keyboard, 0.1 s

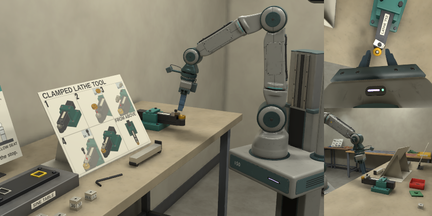R 83 428 1715, -21 98 4, 16 -1 99, 43. Base. Camera 1388, 0 25 97, 100 0 0

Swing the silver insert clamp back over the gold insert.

> a3 f1 w2 q9
